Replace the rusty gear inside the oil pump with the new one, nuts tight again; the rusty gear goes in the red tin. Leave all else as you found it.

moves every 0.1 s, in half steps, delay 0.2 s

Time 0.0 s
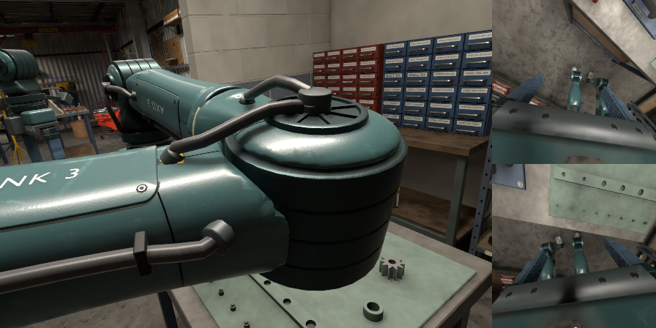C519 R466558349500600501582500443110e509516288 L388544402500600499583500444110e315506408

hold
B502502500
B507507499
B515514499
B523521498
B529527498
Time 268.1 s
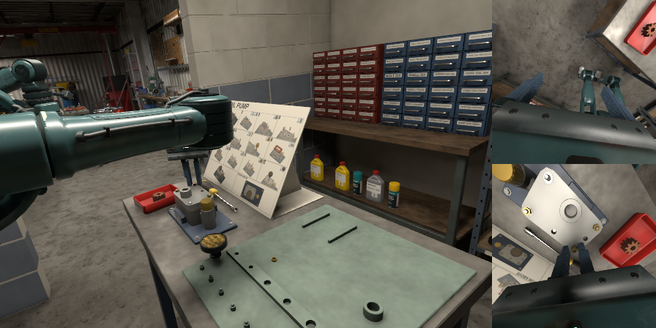C519 R457577441500600501400500493017e484520370 L356544456500600499582500442110e284510445

R500498500498376500500
R500498500500376500500
R500500500500376500500
R500500500500376500500
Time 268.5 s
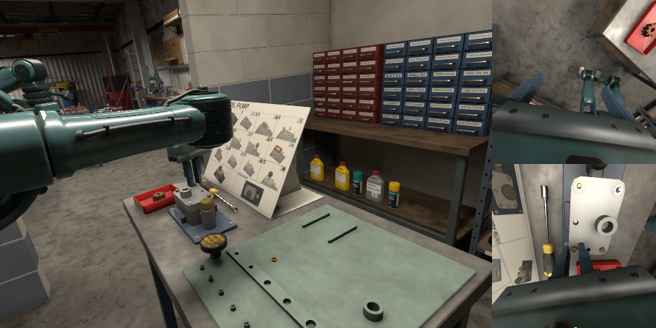C519 R457577441500600500443500417017e483519370 L356544456500600499582500442110e284510445

R500500500498376500500
R500500500498376500500
R500500500500376500500
R500500500500376500500
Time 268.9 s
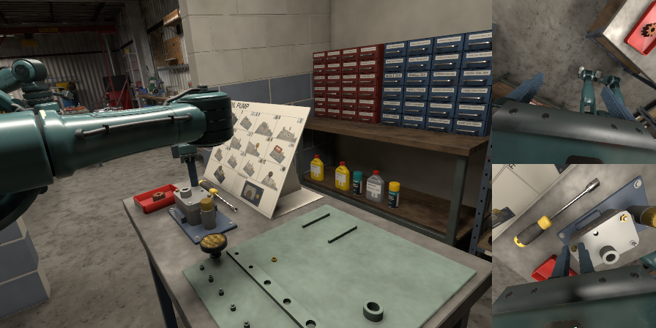C519 R457577441500600500529500404017e484519370 L356544456500600499582500442110e284510445

R502500500500376500500
R500500500500386500500
R500500500500402500500
R500500500500430500500
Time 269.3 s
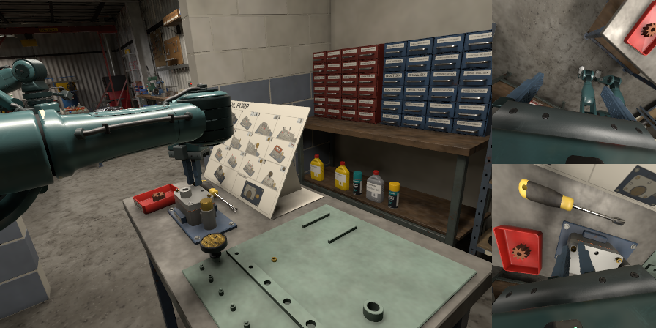C519 R457577441500600501593500464017e484518370 L356544456500600499582500442110e284510445

R500498500500466500500
hold
R500500500
hold
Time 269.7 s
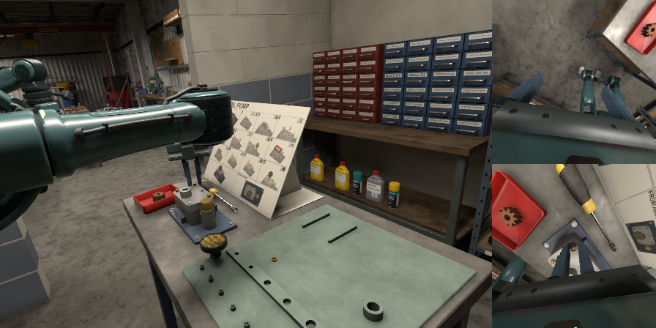C519 R457577441500600501599500514017e484518370 L356544456500600499582500442110e284510445

R500500500500500500483
R500500500
hold
hold
hold
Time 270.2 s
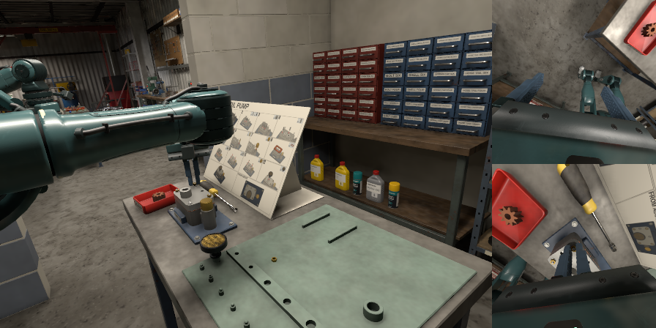C519 R457577441500600501599500515009e484518370 L356544456500600499582500442110e284510445

hold
R502500500500528500500
R502500500500574500500
R502500500500610500500
R502500500500622500500
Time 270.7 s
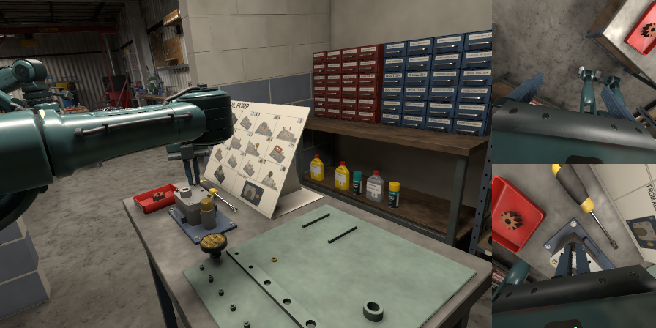C519 R457577441500600501600500501009e484518370 L356544456500600499582500442110e284510445

R502500500500624500500
R502500500500626500500
R502500500500626500500
R502500500500624500500
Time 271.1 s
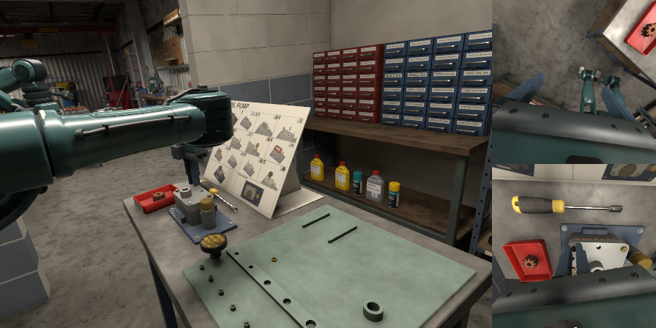C519 R457577441500600501565501424009e484519370 L356544456500600499582500442110e284510445

R502500500500624500500
R502500500500624498500e500494500
R502500500500626498500
R502500500500624498500
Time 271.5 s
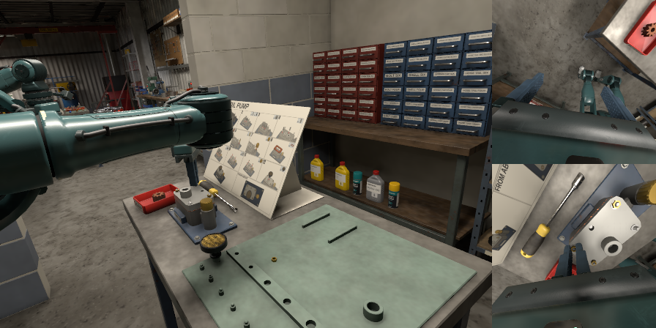C519 R457577441500600500481500402009e484520370 L356544456500600499582500442110e284510445

R502500500500624500500
R502500500500624500500
R502500500500624500500
R502500500500624498500
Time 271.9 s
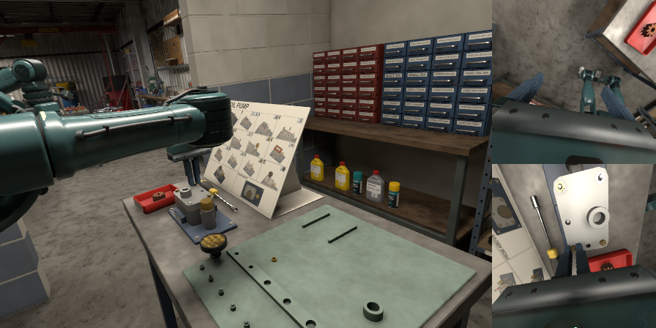C519 R457577441500600500411500454009e483519370 L356544456500600499582500442110e284510445

R502500500500624498500
R502500500500624498500
R502500500500624498500
R502500500500624500500
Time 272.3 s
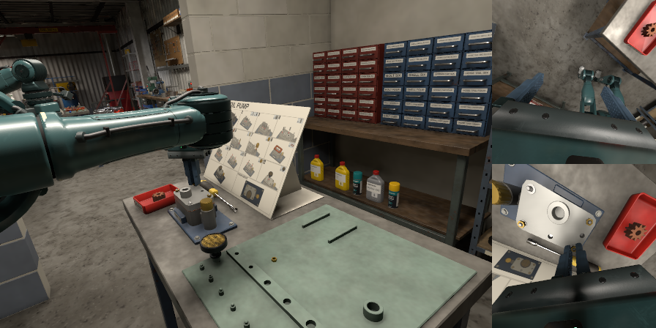C519 R457577441500600500409500540009e483520370 L356544456500600499582500442110e284510445

R502500500500624500500
R502500500500624498500
R502500500500616498500
R502502500500600498500
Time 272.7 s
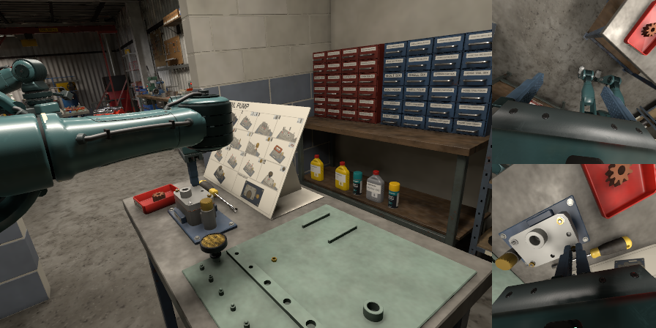C519 R457577441499600500475500597009e484521370 L356544456500600499582500442110e284510445

R502500500500570500510
R502500500500534500508
hold
R498502500
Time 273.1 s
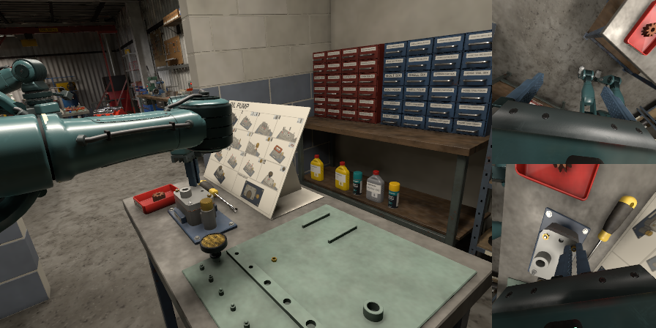C519 R457577441500600500536500593014e483521370 L356544456500600499582500442110e284510445

R498502500500472500500
R498500500500424500500
R500500500500390500500
R500500500500378500500
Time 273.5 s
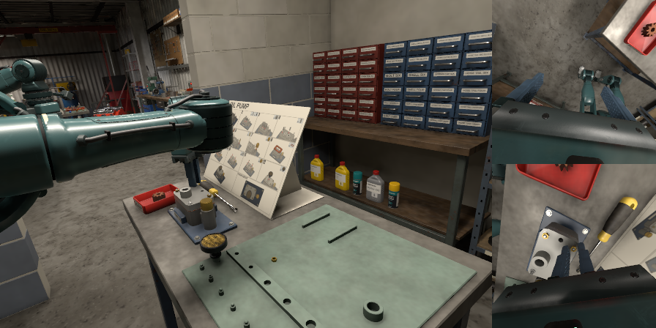C519 R457577441500600500524500597017e484521370 L356544456500600499582500442110e284510445

R500500500500376500500
R500498500500376500500
R500498500500376500500
R500500500500376500500
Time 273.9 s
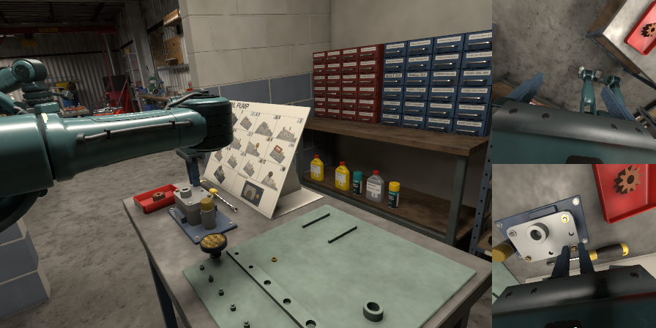C519 R457577441500600500440500580017e484521370 L356544456500600499582500442110e284510445

R500500500500376500500
R500500500500376500500
R500500500500376500500
R500500500500378500500
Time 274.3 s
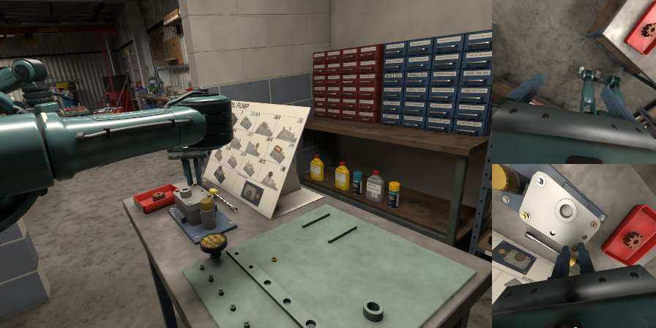C519 R457577441500600500400500503017e484520370 L356544456500600499582500442110e284510445

R500500500500378500500
R500500500500376500500
R500500500500376500500
R500500500500376500500
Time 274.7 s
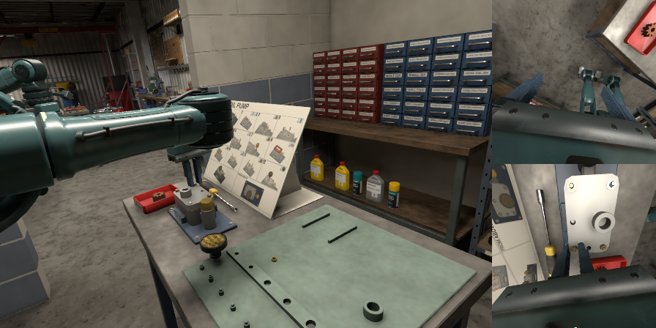C519 R457577441500600500435500424017e484520370 L356544456500600499582500442110e284510445

R500500500500376500500
R500500500498376500500
R500500500498376500500
R500500500500376500500
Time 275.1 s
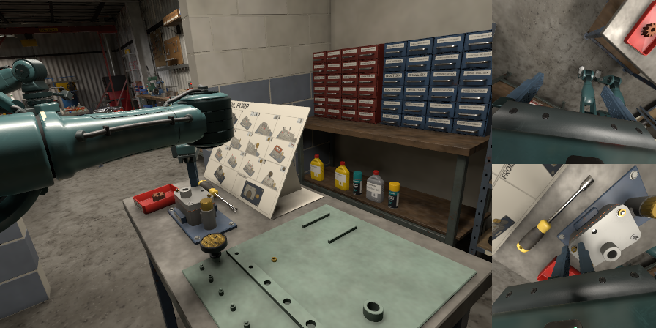C519 R457577441500600501519501402017e484519370 L356544456500600499582500442110e284510445

R500500500500376500500
R500500500500376500500
R500500500500386500500
R500500500500402500500
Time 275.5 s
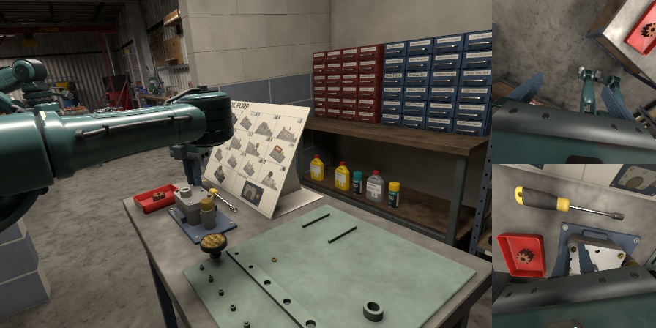C519 R457577441500600500589500453017e484519370 L356544456500600499582500442110e284510445

R500500500500430500500
R500500500500466500500
hold
hold
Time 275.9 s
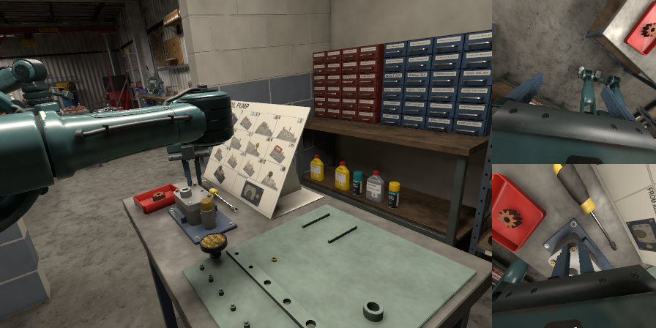C519 R457577441500600501599500514017e484519370 L356544456500600499582500442110e284510445

R500500500500500500483
hold
hold
hold
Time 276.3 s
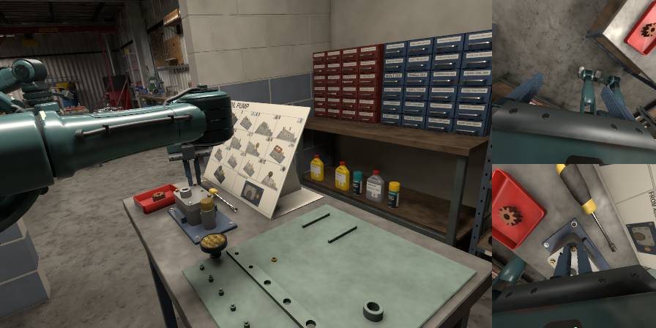C519 R457577441500600500599500515010e484519370 L356544456500600499582500442110e284510445

R502500500500510500500
R502500500500550500500
R502500500500596500500
R502500500500620500500
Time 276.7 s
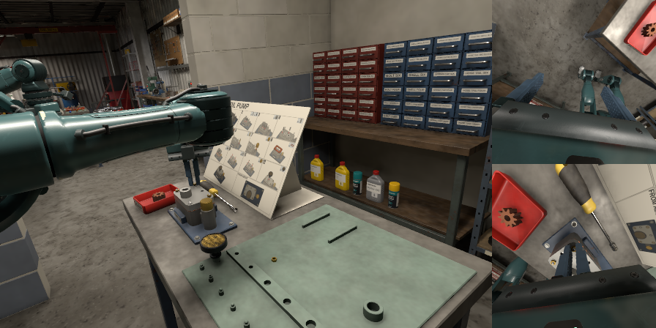C519 R457577441500600500600500509009e484519370 L356544456500600499582500442110e284510445

R502500500500624498500
R502500500500624498500e500492500
R502500500500624500500
R502500500500624500500
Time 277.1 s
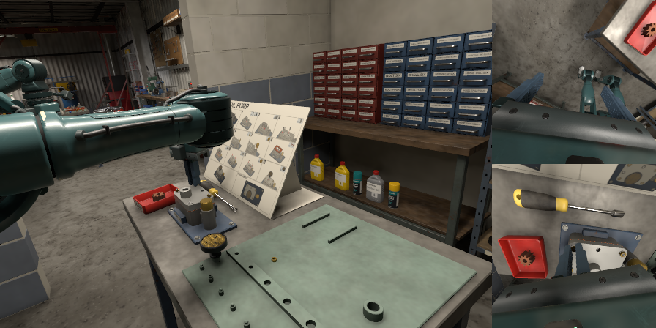C519 R457577441500600500573500431009e484519370 L356544456500600499582500442110e284510445

R502500500500624500500
R502500500500624498500
R502500500500624498500
R502500500500624500500
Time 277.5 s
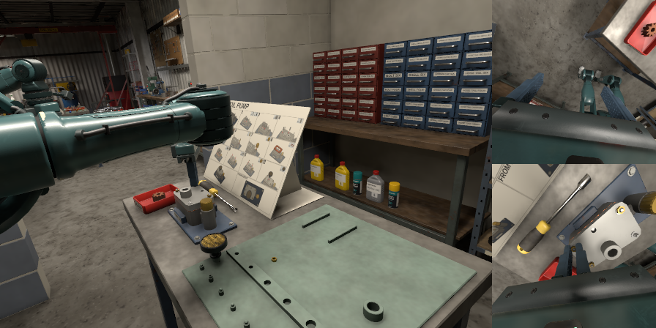C519 R457577441500600500492500400009e484518370 L356544456500600499582500442110e285510445

R502500500502624500500
R502500500500624498500
R502500500500624498500
R502500500500624500500
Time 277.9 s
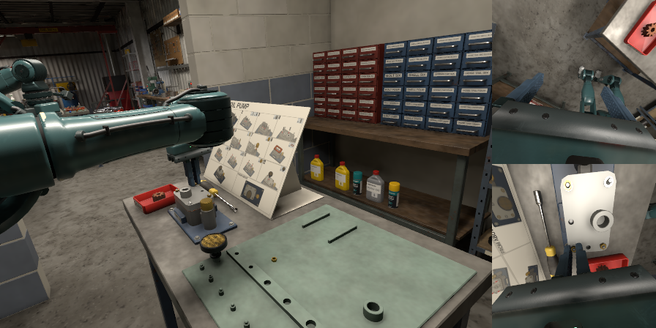C519 R457577441500600501417500444009e484519370 L356544456500600499582500442110e285510445

R502500500502624500500
R502500500500624500500
R502500500500624498500
R502500500500624498500
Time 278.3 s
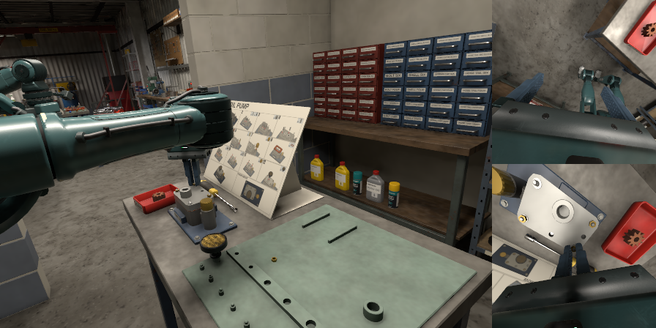C519 R457577441500600501405500530009e484520370 L356544456500600499582500442110e285510445

R502500500500624500500
R502500500500624500500
R502502500500622500500
R502500500500608498500
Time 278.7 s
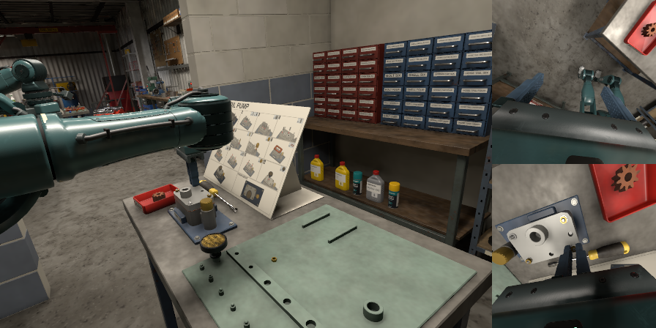C519 R457577441500600500464500593009e484520370 L356544456500600499582500442110e285510445

R502500500500586498510
R502500500500550500508
R500500500500520500500
hold
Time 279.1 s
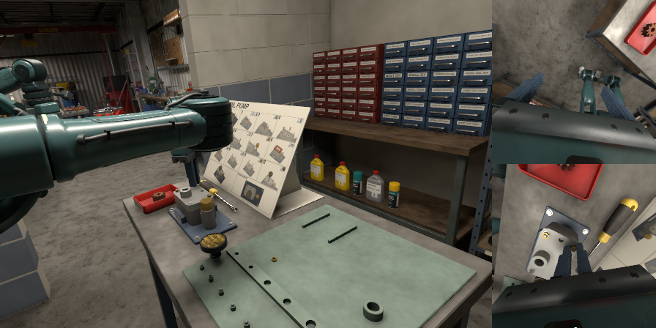C519 R457577441500600500534500594016e484521370 L356544456500600499582500442110e285510445

R498500500500490500500
R500500500500448500500
R500500500500404500500
R500500500500382500500
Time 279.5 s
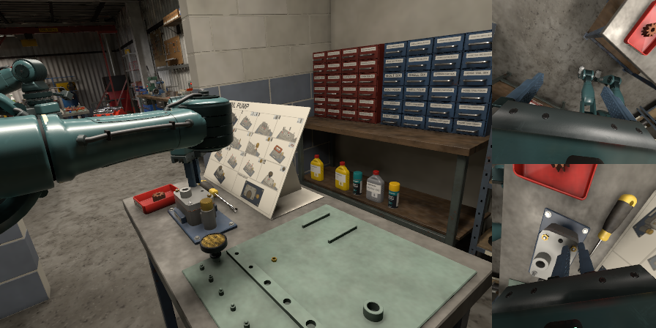C519 R457577441500600500531500595017e484521370 L356544456500600499582500442110e285510445

R500500500500378500500
R500500500500376500500
R500500500500376500500
R500500500500376500500
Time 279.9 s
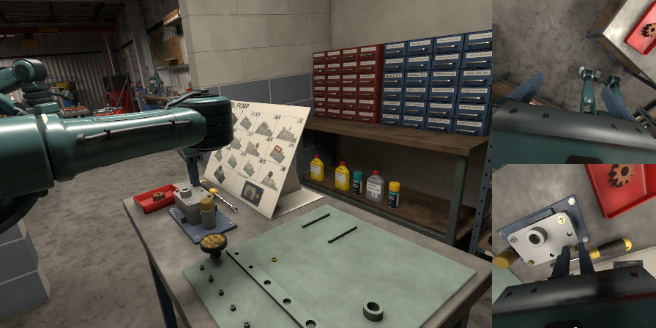C519 R457577441500600500450500587017e484520370 L356544456500600499582500442110e285510445

R500500500500376500500
R500500500500376500500
R500500500500376500500
R500500500500376500500
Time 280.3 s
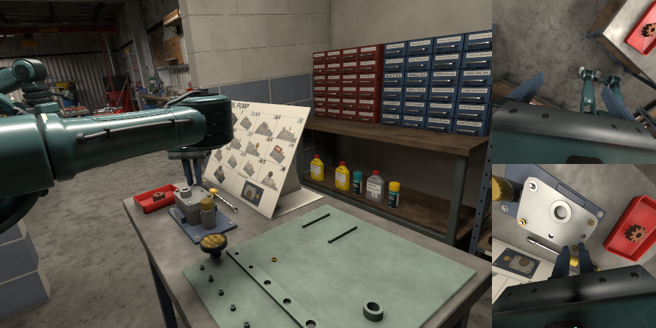C519 R457577441500600500401500515017e484520370 L356544456500600499582500442110e285510445

R500500500500376500500
R500500500500376500500
R500500500500376500500
R500500500500376500500
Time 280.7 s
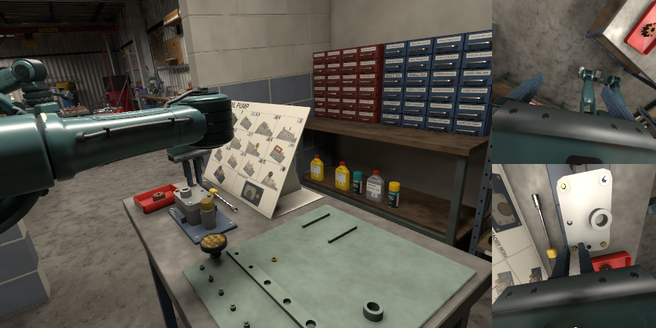C519 R457577441500600501427500432017e484520370 L356544456500600499582500442110e285510445

R500500500500376500500
R500500500500376498500
R500500500500376498500
R500500500498376500500
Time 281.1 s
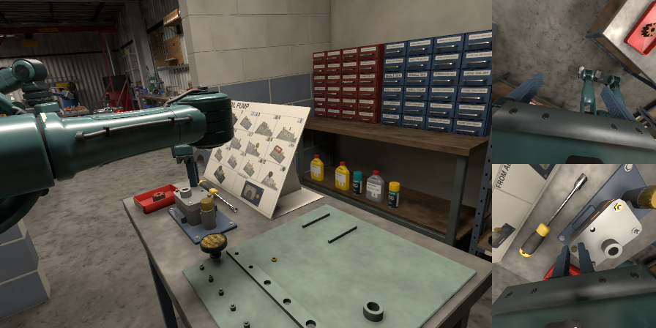C519 R457577441500600501507501400017e484519370 L356544456500600499582500442110e285510445

R500500500498376500500
R500500500500376500500
R500500500500380500500
R500500500500392500500
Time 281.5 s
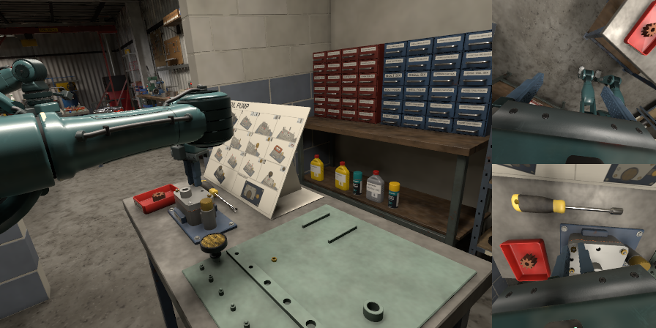C519 R457577441500600500583500444017e484519370 L356544456500600499582500442110e285510445

R500500500500412500500
R500500500500448500500
hold
hold
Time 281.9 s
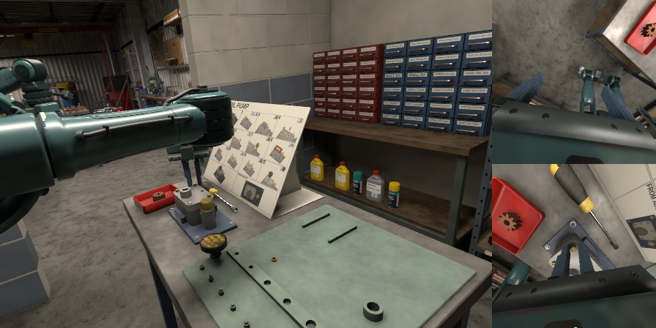C519 R457577441500600501599500511017e484519370 L356544456500600499582500442110e285510445

hold
R500500500500500500483
hold
hold
hold
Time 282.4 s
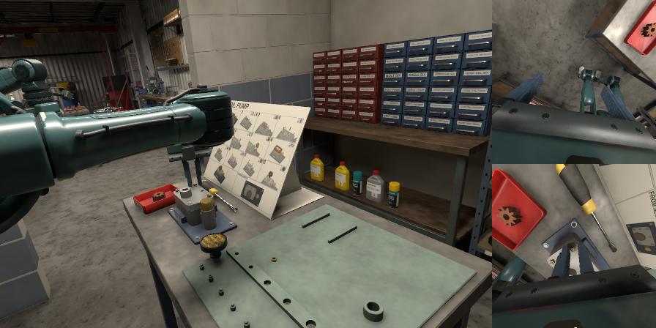C519 R457577441500600501599500515012e484519370 L356544456500600499582500442110e285510445

R502500500500528500500
R502500500500576500500
R502500500500610500500
R502500500500622500500e498496504
